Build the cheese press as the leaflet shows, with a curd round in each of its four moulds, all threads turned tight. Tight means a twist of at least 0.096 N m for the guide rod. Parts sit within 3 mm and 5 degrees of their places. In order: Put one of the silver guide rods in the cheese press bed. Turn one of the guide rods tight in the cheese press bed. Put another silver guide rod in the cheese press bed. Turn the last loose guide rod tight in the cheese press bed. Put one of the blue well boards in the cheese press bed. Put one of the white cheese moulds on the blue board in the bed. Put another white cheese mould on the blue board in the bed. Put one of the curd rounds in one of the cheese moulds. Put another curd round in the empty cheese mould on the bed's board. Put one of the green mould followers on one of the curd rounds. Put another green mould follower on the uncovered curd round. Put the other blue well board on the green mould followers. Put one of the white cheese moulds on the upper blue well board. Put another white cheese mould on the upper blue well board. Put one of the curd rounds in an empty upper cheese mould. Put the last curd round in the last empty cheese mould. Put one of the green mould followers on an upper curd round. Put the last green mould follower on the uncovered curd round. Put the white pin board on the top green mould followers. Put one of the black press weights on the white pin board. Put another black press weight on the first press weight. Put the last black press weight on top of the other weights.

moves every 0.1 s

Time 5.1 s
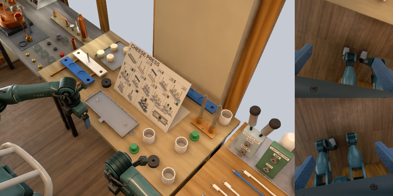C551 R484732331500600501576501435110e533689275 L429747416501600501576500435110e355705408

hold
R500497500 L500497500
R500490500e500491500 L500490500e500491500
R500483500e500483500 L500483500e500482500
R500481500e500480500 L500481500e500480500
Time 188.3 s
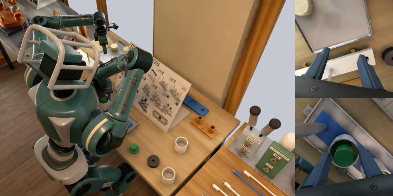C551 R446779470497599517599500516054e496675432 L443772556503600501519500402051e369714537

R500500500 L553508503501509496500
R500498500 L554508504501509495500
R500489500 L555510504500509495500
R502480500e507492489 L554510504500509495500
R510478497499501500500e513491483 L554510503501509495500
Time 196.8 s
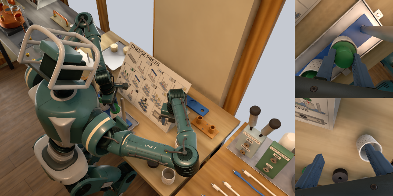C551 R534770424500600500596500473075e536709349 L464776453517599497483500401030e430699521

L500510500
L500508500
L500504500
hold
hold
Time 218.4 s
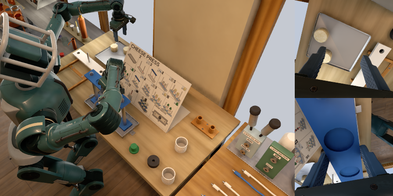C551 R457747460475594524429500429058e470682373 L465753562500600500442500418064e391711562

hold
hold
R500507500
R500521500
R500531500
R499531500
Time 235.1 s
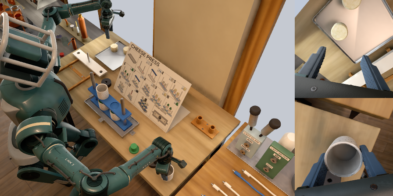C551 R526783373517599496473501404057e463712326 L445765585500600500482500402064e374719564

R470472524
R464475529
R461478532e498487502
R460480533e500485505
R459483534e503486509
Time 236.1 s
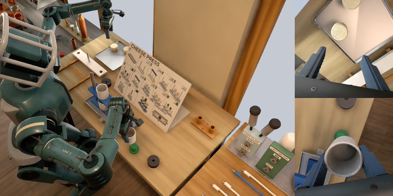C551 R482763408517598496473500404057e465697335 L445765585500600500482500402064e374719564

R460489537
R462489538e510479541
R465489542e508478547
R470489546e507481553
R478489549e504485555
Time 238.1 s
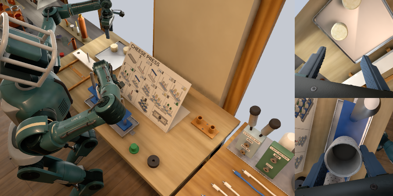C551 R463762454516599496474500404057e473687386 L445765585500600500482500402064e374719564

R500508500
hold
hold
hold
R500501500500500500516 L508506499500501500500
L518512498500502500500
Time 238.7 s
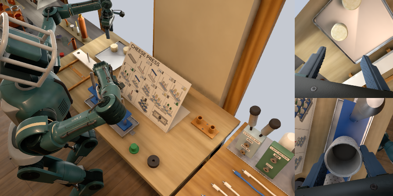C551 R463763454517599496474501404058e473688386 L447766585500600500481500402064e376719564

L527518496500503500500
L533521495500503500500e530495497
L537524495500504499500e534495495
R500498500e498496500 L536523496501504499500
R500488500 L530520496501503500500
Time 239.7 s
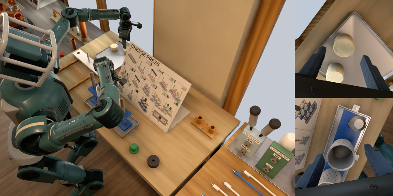C551 R467753449516599497481500402073e472685378 L470782582500600500473500404064e400718561

R531504475500484503500
R536507479500483503500
R538508482500483503500e504516475
R538509482500482503500
R534511478499482503500 L500500500
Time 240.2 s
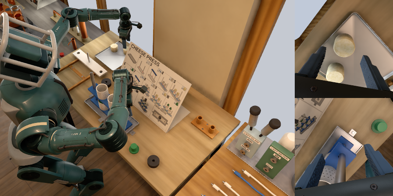C551 R486756437511599502513501401073e475694362 L471782582500600500473500404064e399718561

R529512472499482503500
R524513466499482503500
R520514462499482503500
R519515460499482503500e493513471
R520515460499482503500e491511472
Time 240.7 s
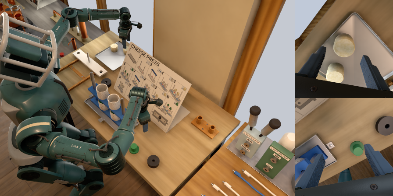C551 R499764419504600503545501411073e474704346 L471782582500600500473500404064e400718561

R520514461499482502500
R519514463498483502500
R516512468498485502500
R512509475498488501500
R506504487499494500500
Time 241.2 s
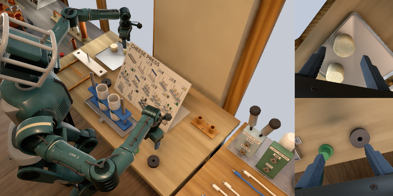C551 R508771400500600501569501428073e470710336 L471782582500600500473500404064e400718561

R502501496
R500500500500500500500
hold
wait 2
L500509500
L499518500
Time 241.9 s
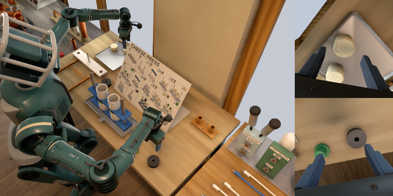C551 R509771399500600500570501429073e470710335 L471783582500600500473500404064e400719561

L499520500
L500518500
L500514500
L500511500
L500506500
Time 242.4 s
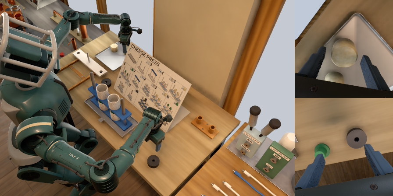C551 R509771399500600500570501429073e470710335 L470792582500600500473500404064e400722561

hold
hold
L500500500500500500497
L500500500500500500496
hold
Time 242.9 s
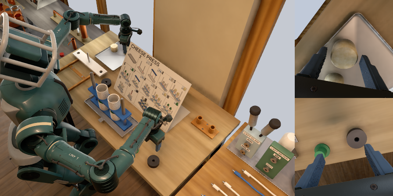C551 R509771399500600500570501429073e470710335 L470793582500600500473500404060e401722561

L500500500500500500497
hold
L500500500500500500497
hold
L500500500500500500497
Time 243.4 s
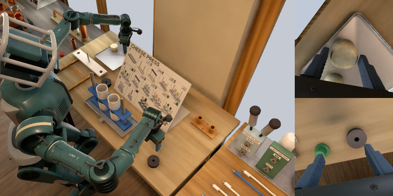C551 R509771399500600500570501429073e470710335 L470793582500600500473500404052e401722561

hold
L500500500500500500497
hold
L500500500500500500497
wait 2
L500499500
L500492500
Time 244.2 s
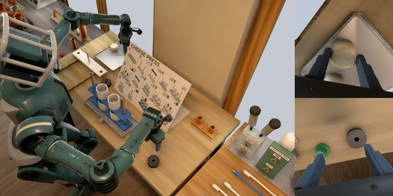C551 R509771399500600500570501429073e470710335 L470793581500600500473500404046e401722561

L499483498500500500497
L496476487500500500496
L493471474500500500508
L490471463
L487473455
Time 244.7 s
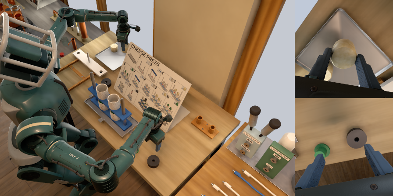C551 R509771399500600500570501428073e470710335 L468780571500600500473500404045e394718562

L486475452e484490502
Re500497501 L486476451
L485476450
L486476450
L488477449
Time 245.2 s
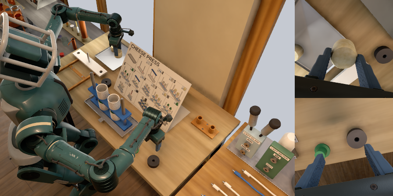C551 R509771399500600500570501429073e469709336 L460766545501600500473500404045e388714563

L490477449
L492478448
L494478447
L498480447
L501482447e530479486
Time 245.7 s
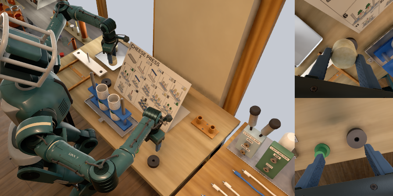C551 R509771399500600500570500429073e469709336 L457755517500600500473500404045e396708560

L503484446
L505485446500500500500
L507487445
L508489444
L507492445e536481466
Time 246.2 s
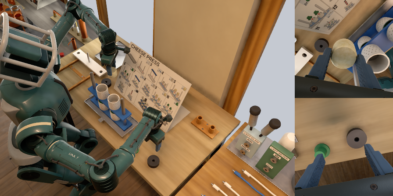C551 R509771399500600500570500429073e469709336 L460747487500600500473500404045e416697547

L507494445e534481462
L507497444e533485460
L506500447e530490460
L505502454
L504503465
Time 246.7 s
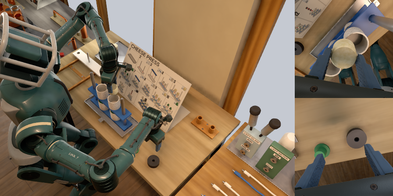C551 R509771399500600500570500428073e470709336 L463746458500600500473500404045e433689526

L502503481500500500500
hold
hold
hold
hold
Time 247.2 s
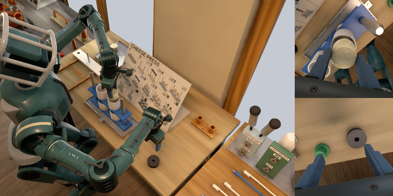C551 R509771399500600500570501429073e469709336 L464746453500600500473500404045e436689522

hold
L500509500
L499518500
L499520500
L500515501
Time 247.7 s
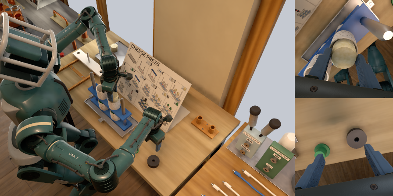C551 R509771399500600500570501429073e469709335 L463753453500600500473500404045e437692522

L500512500
L500509500
L500505500
hold
hold
hold
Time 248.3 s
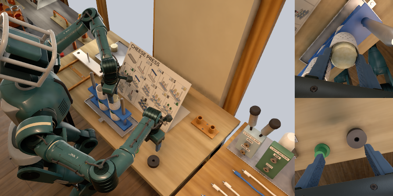C551 R509771399500600500570501428073e469709335 L463757453500600500473500404045e438694523

L500500500500500500518
hold
hold
hold
L500495502
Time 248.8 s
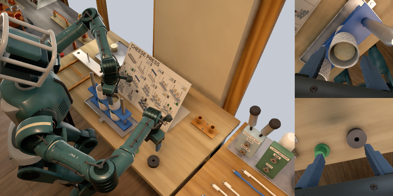C551 R509771399500600500570501429073e469709335 L463757453500600500473500404063e438694523

L500488504e494492503
L500485514
L499489529
L498496543
L498502551
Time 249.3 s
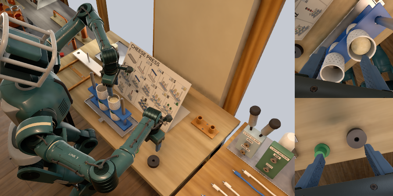C551 R509771399500600500570501429073e469709335 L463751465500600500473500404063e431693532

L497506554500500500500e469511538
L495508554e466512536
L494510554e464514533
R500500500 L494511554
L494512554
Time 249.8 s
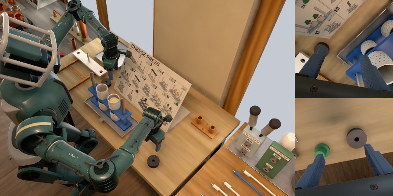C551 R509771399500600500570501429073e469710335 L460756495500600500473500404063e412701552

L493513553
L492514553
L493513552500500500500
L494514553e466514512
L495514553e471512508
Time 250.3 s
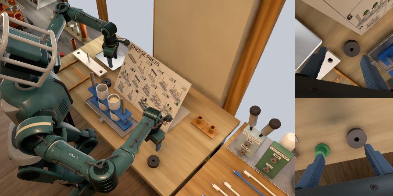C551 R509771399500600500570501429073e469709335 L456764524500600499473499404063e392711562

L495514553e474512506
L494516553
L495515553
L495515553
L495515553
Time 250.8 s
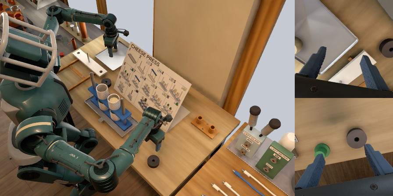C551 R509771399500600500570501429073e469709335 L453772553500600500473500404063e379718564

L495515553
L495515553
L495515552
L496514547e505500500
L497511539e507499500
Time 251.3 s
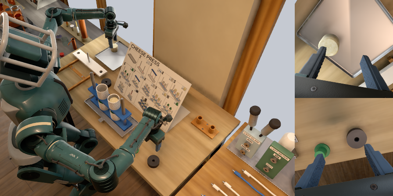C551 R509771399500600500570501429073e469709335 L450780582499600500473500404063e378720564

L499506526e506500500
L500503512e503501500
Le501500500
hold
hold
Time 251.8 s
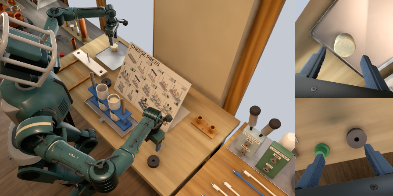C551 R509771399500600500570501429073e469709335 L449782589500600500473500404063e379720564

L500513499
L500525499
L499526499
L500519500
L500510500
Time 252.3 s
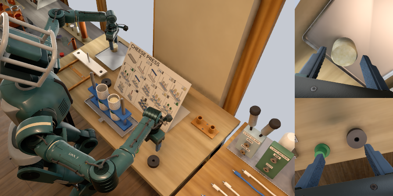C551 R509771399500600500570501429073e469709336 L449792588500600500473500404063e380722564

hold
hold
hold
L500500500500500500497
L500500500500500500496
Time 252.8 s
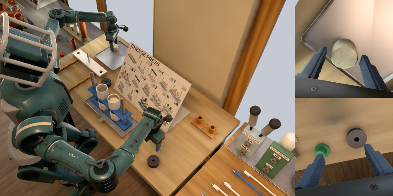C551 R509771399500600500570501429073e469709336 L449793588500600500473500404059e380723564

L500500500500500500497
hold
L500500500500500500497
hold
L500500500500500500497
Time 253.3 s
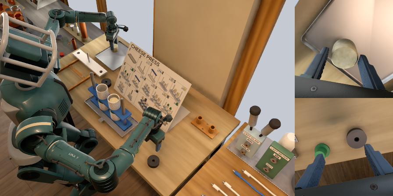C551 R509771399500600500570501429073e469709336 L449793588500600500473500404052e380723564

hold
L500500500500500500497
hold
L500500500500500500497
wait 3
L500496500
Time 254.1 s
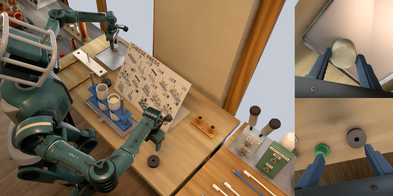C551 R509771399500600500570501429073e469709336 L449793588500600500473500404046e380723564

L500488499500500500497
L500480492500500500496
L500474480500500500508
L501472467
L500473456
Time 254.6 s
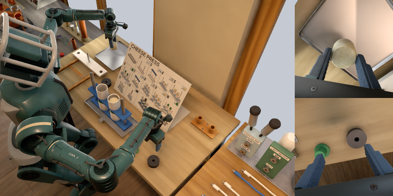C551 R509771399500600500570501429073e469709336 L450782580500600501473501404045e377721564

L500475451e494493499
L500477449
L501477448
L500478447
L500478447
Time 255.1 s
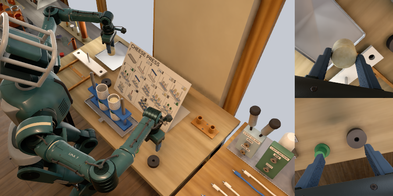C551 R509771399500600500570501429073e469709336 L450769552500600501473501404045e376718564

L500479447
L501479447
L501479447e522482496
L501479447
L500479447
